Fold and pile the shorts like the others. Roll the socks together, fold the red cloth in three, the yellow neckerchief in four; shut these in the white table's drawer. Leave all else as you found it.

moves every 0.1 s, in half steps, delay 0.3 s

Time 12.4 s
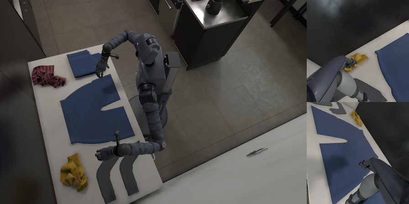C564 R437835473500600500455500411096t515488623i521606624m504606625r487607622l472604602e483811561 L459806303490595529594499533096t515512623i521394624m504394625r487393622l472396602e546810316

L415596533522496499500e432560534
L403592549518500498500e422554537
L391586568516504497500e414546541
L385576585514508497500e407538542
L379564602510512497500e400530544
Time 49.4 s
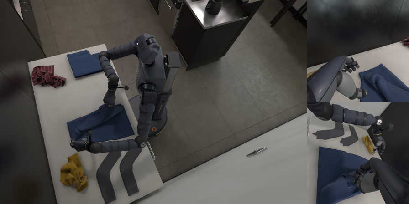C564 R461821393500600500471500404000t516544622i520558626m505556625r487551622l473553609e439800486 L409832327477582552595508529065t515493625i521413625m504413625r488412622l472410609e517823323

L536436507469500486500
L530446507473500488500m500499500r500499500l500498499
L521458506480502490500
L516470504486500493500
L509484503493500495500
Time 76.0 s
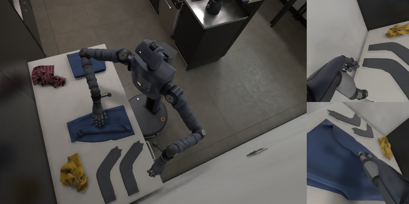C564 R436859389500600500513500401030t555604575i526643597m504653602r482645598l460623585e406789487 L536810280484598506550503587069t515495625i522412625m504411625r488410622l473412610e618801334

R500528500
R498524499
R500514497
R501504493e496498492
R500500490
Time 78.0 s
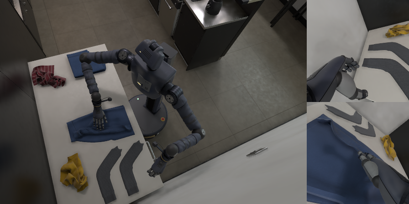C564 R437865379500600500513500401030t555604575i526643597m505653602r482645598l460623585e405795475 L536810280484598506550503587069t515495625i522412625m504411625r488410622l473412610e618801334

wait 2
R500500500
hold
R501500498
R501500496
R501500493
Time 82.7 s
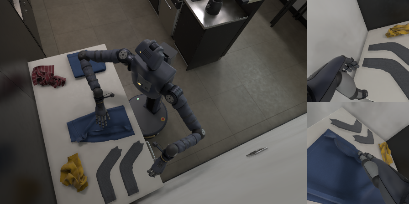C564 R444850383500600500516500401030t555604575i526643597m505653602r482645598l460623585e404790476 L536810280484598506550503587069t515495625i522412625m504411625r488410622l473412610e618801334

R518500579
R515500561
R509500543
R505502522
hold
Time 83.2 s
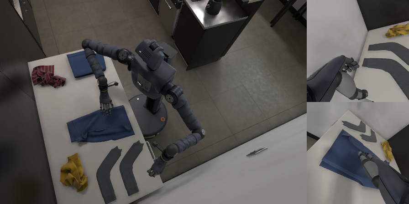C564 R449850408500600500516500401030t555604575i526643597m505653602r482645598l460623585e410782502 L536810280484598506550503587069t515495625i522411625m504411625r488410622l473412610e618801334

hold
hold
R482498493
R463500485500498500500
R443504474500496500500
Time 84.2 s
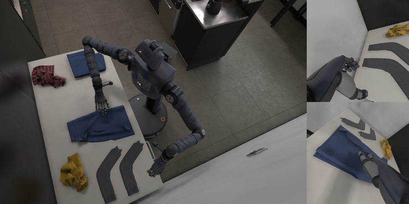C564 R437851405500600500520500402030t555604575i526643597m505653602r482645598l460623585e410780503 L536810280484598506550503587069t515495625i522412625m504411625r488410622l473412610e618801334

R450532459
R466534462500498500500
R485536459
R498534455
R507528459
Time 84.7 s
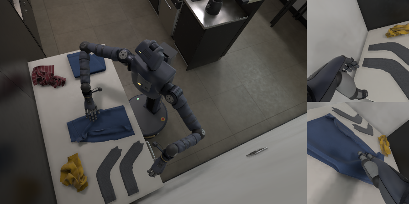C564 R419859393500600500523500403030t555604575i526643597m505653602r482645598l460623585e406784490 L536810280484599506550503587069t515495625i522412625m504411625r488410622l473412610e618801334

R507522469
R505512481
R504504488
R506500489
R507500485
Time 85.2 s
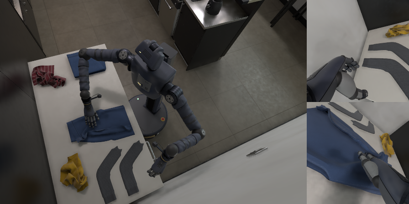C564 R419866384500600500523500403030t555604575i526643597m505653602r482645598l460623585e404790480 L536810280484598506550503587069t515495625i522412625m504411625r488410622l473412610e618801334

R508500481
R509498476
R513498475
R510500475
R510500475
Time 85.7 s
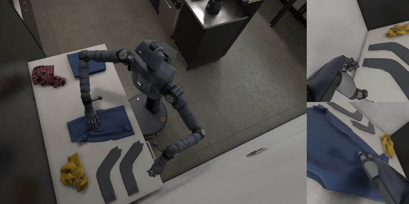C564 R421866379500600500523500403030t555604575i526643597m505653602r482645598l460623585e404791476 L536810280484598506550503587069t515495625i522412625m504411625r488410622l473412610e618802334

R510500475
R512500476
R512500476
R510500475
R510500475
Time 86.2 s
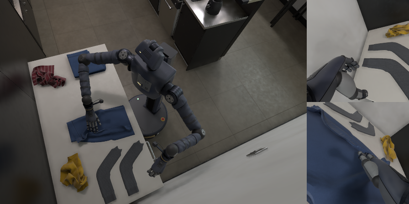C564 R424866372500600500523500403030t555604575i526643597m504653602r482645598l460623585e404793470 L536810280484598506550503587069t515495625i522412625m504411625r488410622l473412610e618802334

R512500476
R511500478
R510502475
R510502475e502500473
R512500476
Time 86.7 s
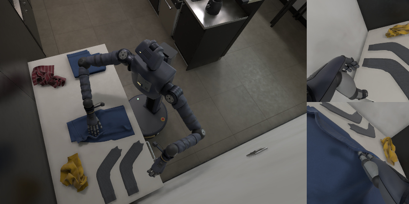C564 R427866366500600500523500403030t555604575i526643597m504653602r482645598l460623585e405795464 L536810280484598506550503587069t515495625i522412625m504411625r488410622l473412610e618802334

R509500476
R510500475
R510498475
R510498475
R512500476
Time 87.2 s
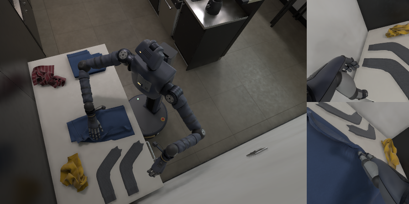C564 R430867360500600500523500403030t555604575i526643597m504653602r482645598l460623585e405796458 L536810280484598506550503587069t515495625i522412625m504411625r488410622l473412610e618801334

R512500476
R511500478
R509500479
R507500482
R506500487
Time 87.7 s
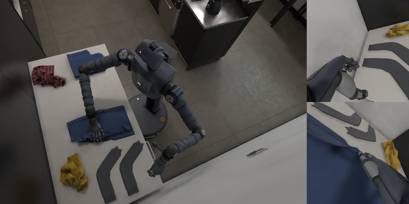C564 R433867353500600500523500403030t555604575i526643597m504653602r482645598l460623585e407798451 L536810280484598506550503587069t515495625i522411625m504411625r488410622l473412610e618801334

R505500491
hold
hold
hold
R502486507
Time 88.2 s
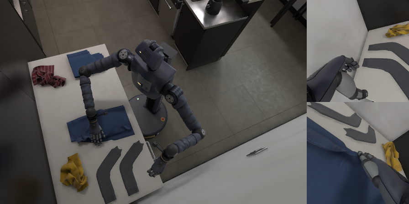C564 R434867349500600500523500403030t555604575i526643597m504653602r482645598l460623585e408798447 L536810280484598506550503587069t515495625i522412625m504411625r488410622l473412610e618801334

R505472512
R509456520
R513450531
R516460547
R521478563e487482554
R526492586501496498500
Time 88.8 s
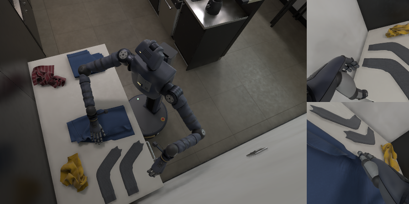C564 R436860353500600500523500403030t555604575i526643597m504653602r482645598l460623585e406795452 L536810280484598506550503587069t515495625i522412625m504411625r488410622l473412610e618801334

R527498602500494500500
R527504610500492500500
R526506604501492498500
R522508580501494498500
R517512555503496500500
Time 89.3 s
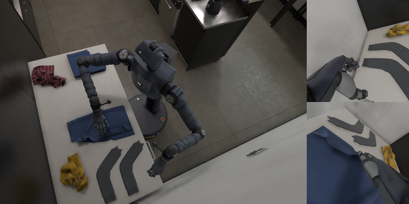C564 R441856371500600499525500403030t555604575i526643597m504653602r482645598l460623585e404792466 L536810280484598506550503587069t515495625i522412625m504411625r488410622l473412610e618801334

R511526522
R508540499
R507542488
R506536487
R504522488
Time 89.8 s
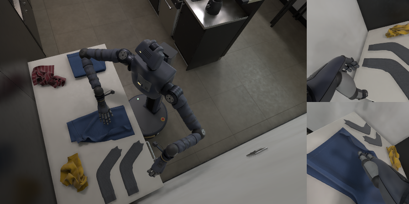C564 R446860389500600500530500404030t555604575i526643597m504653602r482645598l460623585e405792481 L536810280484598506550503587069t515495625i522412625m504411625r488410622l473412610e618801334

R506508489
R506500487e497500485
R508498484
R512498479
R515500476
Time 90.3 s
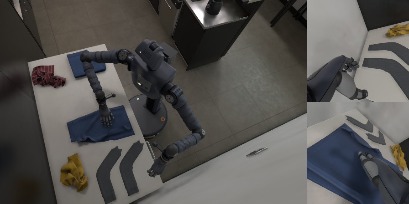C564 R448866386500600500530500404030t555604575i526643597m504653602r482645598l460623585e406796477 L536810280484598506550503587069t515495625i522412625m504411625r488410622l473412610e618801334

R516500474
R514500473
R514500473
R514500473
R514500473
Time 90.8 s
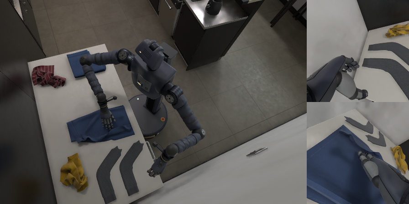C564 R451866380500600500530500404030t555604575i526643597m504653602r482645598l460623585e406798471 L536810280484598506550503587069t515495625i522412625m504411625r488410622l473412610e618801334

R514500473
R516500474
R513500475
R514500473
R516500474
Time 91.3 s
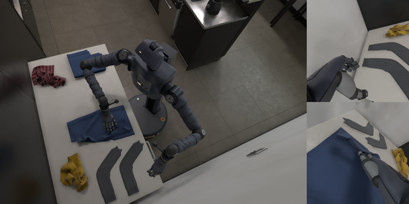C564 R455866372500600500530500404030t555604575i526643597m504653602r482645598l460623585e407802461 L536810280484598506550503587069t515495625i522412625m504411625r488410622l473412610e618801334

R516502474
R516500474
R514500473
R513500475
R516500474e506502471
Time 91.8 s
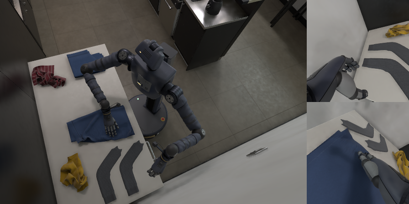C564 R459867365500600500530500404030t555604575i526643597m504653602r482645598l460623585e409804454 L536810280484598506550503587069t515495625i522412625m504411625r488410622l473412610e618801334

R514500473e507500469
R514500473
R513500475
R512500479
R510500482
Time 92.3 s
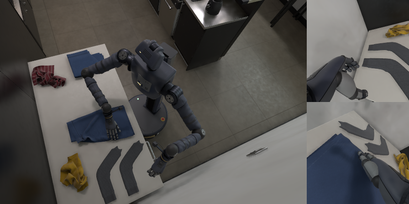C564 R463867358500600500530500404030t555604575i526643597m504653602r482645598l460623585e411805446 L536810280484599506550503587069t515495625i522412625m504411625r488410622l473412610e618801334

R509500486
R506500489
hold
hold
hold
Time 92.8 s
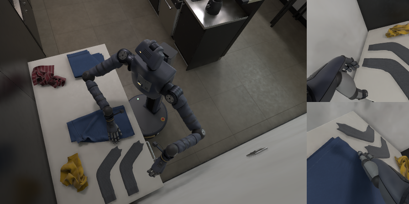C564 R466867353500600500530500404030t555604575i526643597m504653602r482645598l460623585e413806441 L536810280484598506550503587069t515495625i522412625m504411625r488410622l473412610e618801334

R496486505
R492472509
R486456514
R481448520
R472446528
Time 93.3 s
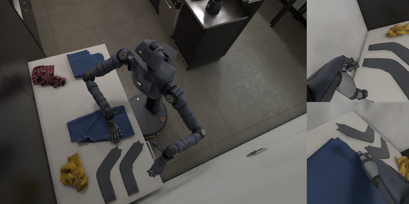C564 R466866353500600500530500404030t555604575i526643597m504653602r482645598l460623585e413806441 L536810280484598506550503587069t515495625i522412625m504411625r488410622l473412610e618801334

R462454536
R456462541500504500500
R455468546500506500500e479466558
R451470548500508500500
R448472551500512500500
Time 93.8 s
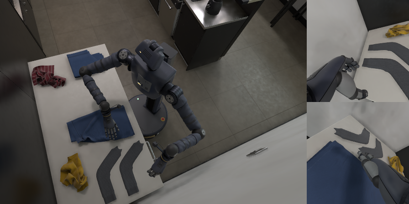C564 R460854359500600500529500404030t555604575i526643597m504653602r482645598l460623585e408799449 L536810280484598506550503587069t515495625i522412625m504411625r488410622l473412610e618801334

R444476553501516498500
R442478556501518498500
R436480559500520500500
R434482565500522500500
R430486567502524501500
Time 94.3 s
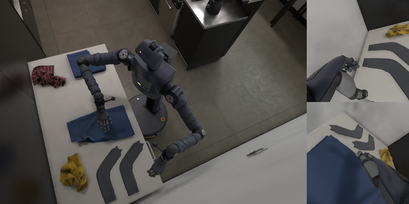C564 R446846372500600500520500402030t555604575i526643597m504653602r482645598l460623585e403791467 L536810280484598506550503587069t515495625i522412625m504411625r488410622l473412610e618801334

R427488570502528501500
R425490573501530498500
R421490575501532498500
R426494569500528500500
R438498557500524500500
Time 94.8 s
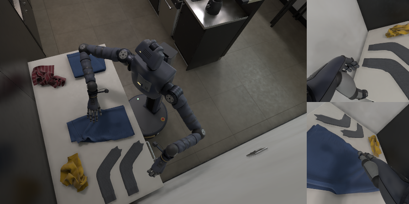C564 R426841391500600500496500400030t555604575i526643597m504653602r482645598l460623585e407781495 L536810280484598506550503587069t515495625i522412625m504411625r488410622l473412610e618801334

R452498543500520500500
R466500532502514501500
R480500518502508501500
hold
R500500500
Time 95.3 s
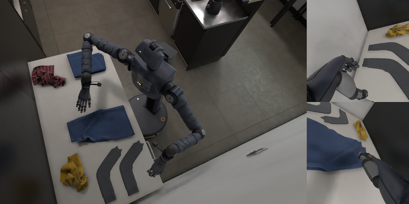C564 R411840406500600499475500403030t555604575i526643597m504653602r482645598l460623585e413774508 L536810280484598506550503587069t515495625i522412625m504411625r488410622l473412610e618801334

hold
hold
hold
R504500483500504500500
R508500462500510500500
R511502442500516500500
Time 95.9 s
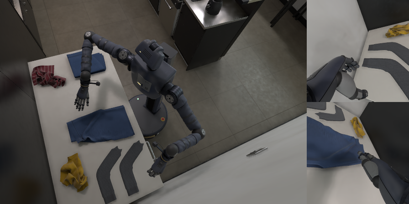C564 R408840408500600500471500404030t555604575i526643597m504653602r482645598l460623585e414774510 L536810280484598506550503587069t515495625i522412625m504411625r488410622l473412610e618801334

R514506426500522500500e465532422
R517510410500526500500
R517512403500528500500
R519518404500528500500
R517522410500524503500
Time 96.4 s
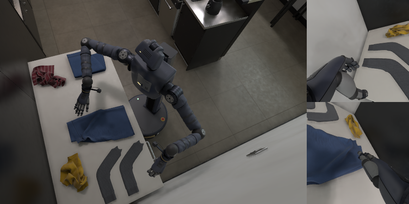C564 R411841392500600500456500410030t555604575i526643597m504653602r482645598l460623585e406781493 L536810280484599506550503587069t515495625i522411625m504411625r488410622l473412610e618801334

R513526420500520503500
R510530431500518500500
R505534440500514500500e507526431
R503536448499510502500e508522442
R500540456499506502500e511522455
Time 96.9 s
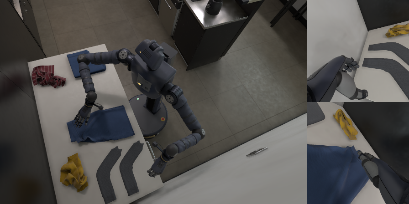C564 R415847369500600500438501422030t555604575i526643597m504653602r482645598l460623585e404793465 L536810280484599506550503587069t515495625i522412625m504411625r488410622l473412610e618801334

R498546465e512524466
R496552476e512524479
R497556485e511526486
R498546490e510520490
R497536495
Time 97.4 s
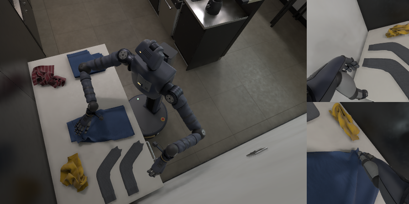C564 R415857359500600501434500425030t555604575i526643597m504653602r482645598l460623585e406798455 L536810280484598506550503587069t515495625i522412625m504411625r488410622l473412610e618801334

R494518498
R496506499
R492500501
R487500500
R484500500
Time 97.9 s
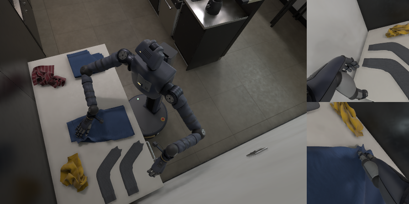C564 R414867357500600500434500425030t555604575i526643597m505653602r482645598l460623585e409803452 L536810280484598506550503587069t515495625i522412625m504411625r488410622l473412610e618801334

R483498499
R481500498m499500500
R481500498
R481500498
R481500498
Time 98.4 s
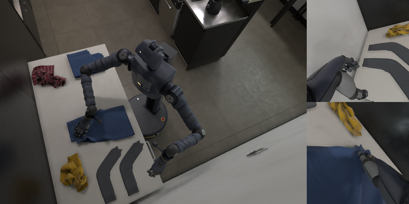C564 R410867356500600500434500425030t555604575i526643597m505653602r482645598l460623585e408802452 L536810280484598506550503587069t515495625i522412625m504411625r488410622l473412610e618801334

R481500498
R483498499
R484498500
R486500499
R488500498
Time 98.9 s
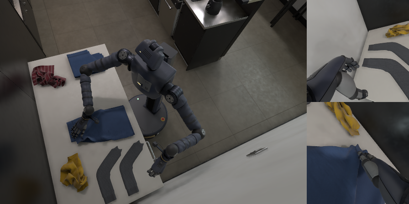C564 R405867356500600500434500425030t555604575i526643597m504653602r482645598l460623585e408801453 L536810280484598506550503587069t515495625i522412625m504411625r488410622l473412610e618801334

hold
R497498500
hold
hold
hold
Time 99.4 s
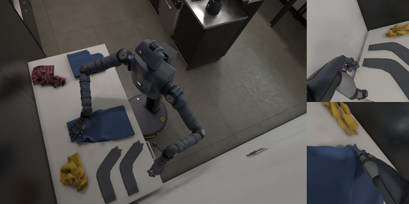C564 R402867356500600500434500425030t555604575i526643597m504653602r482645598l460623585e408801453 L536810280484598506550503587069t515495625i522412625m504411625r488410622l473412610e618801334

R504492498
R505480497
R508466494
R512458492
R517456488e493478489
R521454484501500498500
R525458476508500494500
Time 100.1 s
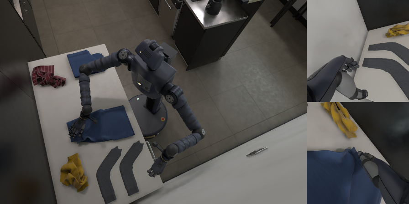C564 R404860354500600500434500425030t555604575i526643597m504653602r482645598l460623585e407799452 L536810280484598506550503587069t515495625i522412625m504411625r488410622l473412610e618801334

R527462470512500489500
R531464466518500484500
R533466463524500481500
R534468458526500477500
R534474458526500477500
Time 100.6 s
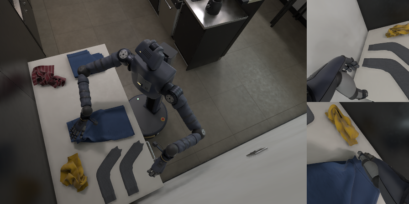C564 R410851349506600506434508426030t555604575i526643597m504653602r482645598l460623585e407795445 L536810280484598506550503587069t515495625i522411625m504411625r488410622l473412610e618801334

R532476461525500476500
R529480467523500478500
R526486472520500482500
R522492479514500489500
R516504487508500494500
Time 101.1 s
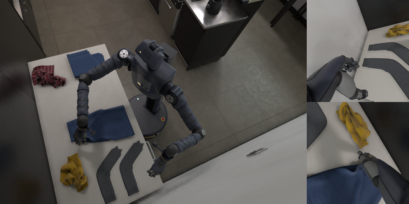C564 R420843339526592529439539431030t555604575i526643597m504653602r482645598l460623585e414789425 L536810280484599506550503587069t515495625i522412625m504411625r488410622l473412610e618801334

R509520492
R505538497
R503548500
R500544500
R500534500e503508500
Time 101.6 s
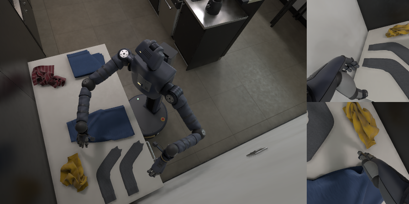C564 R425844335533586538443550435030t555604575i526643597m504653602r482645598l460623585e421788414 L536810280484598506550503587069t515495625i522412625m504411625r488410622l473412610e618801334

R499516502
R495504503
R491500505
R489500507
R486498507
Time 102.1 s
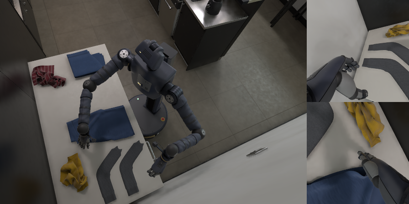C564 R425853336533587537443550435030t555604575i526643597m504653602r482645598l460623585e422792414 L536810280484598506550503587069t515495625i522412625m504411625r488410622l473412610e618801334

R484498510
R484500510
R484500510
R482500509
R481500510
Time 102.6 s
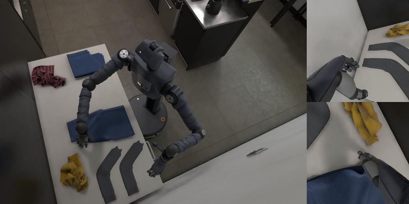C564 R421853338533587537442550435030t555604575i526643597m504653602r482645598l460623585e421792416 L536810280484598506550503587069t515495625i522411625m504411625r488410622l473412610e618801334

R484500510
R484500510
R484500510
R481500510
R482500509
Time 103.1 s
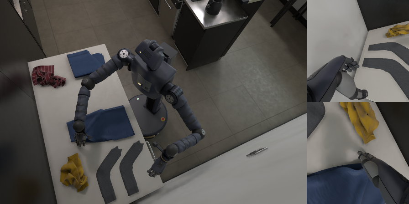C564 R416853340533587537443550435030t555604575i526643597m504653602r482645598l460623585e419792419 L536810280484598506550503587069t515495625i522412625m504411625r488410622l473412610e618801334

R484500510
R487498510
R488498508
R491500505
R493500502
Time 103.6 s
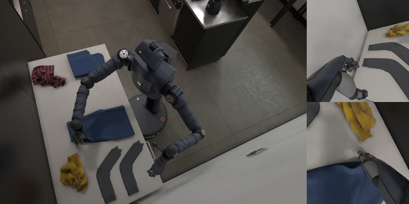C564 R412853343533587537442550435030t555604575i526643597m504653602r482645598l460623585e417792421 L536810280484598506550503587069t515495625i522412625m504411625r488410622l473412610e618801334

hold
hold
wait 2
R505492497
R514482493
R523472485
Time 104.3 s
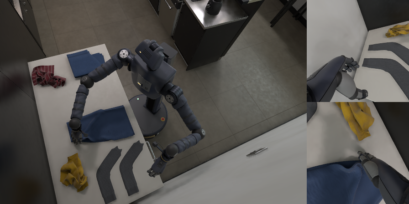C564 R411853344533587537442550435030t555604575i526643597m504653602r482645598l460623585e417792422 L536810280484598506550503587069t515495625i522412625m504411625r488410622l473412610e618801334

R526466480
R526466480
R521472484
R512482489
R504492495499498502500
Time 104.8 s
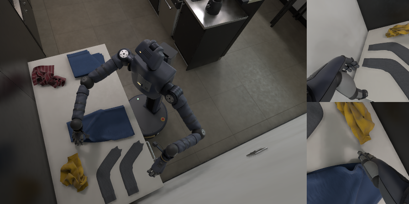C564 R415846340533587537442550435030t555604575i526643597m504653602r482645598l460623585e417790419 L536810280484598506550503587069t515495625i522412625m504411625r488410622l473412610e618801334

R501498498497496500500
R500498500496494502500
R498498499493492502500
R497498497493490502500
R496498499492488504500
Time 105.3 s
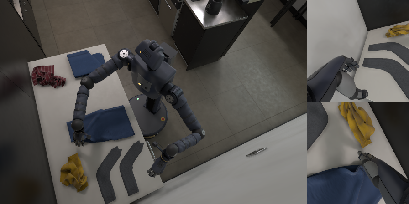C564 R418843338532587537443549433030t555604575i526643597m504653602r482645598l460623585e418788417 L536810280484598506550503587069t515495625i522412625m504411625r488410622l473412610e618801334

R494498498491488505500
R494498498489486504500e488496518
R493498496487484503500
R488498496486480504500
R487500494485480506500
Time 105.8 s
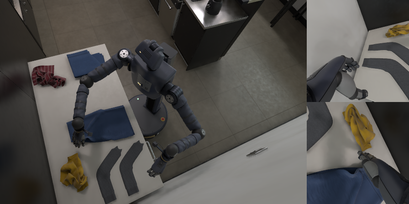C564 R416843337525591533449541425030t555604575i526643597m504653602r482645598l460623585e417789420 L536810280484598506550503587069t515495625i522411625m504411625r488410622l473412610e618801334

R484498495484478507500
R484498495484476507500
R479498494481476508500
R476500491481474508500
R471500492478472508500
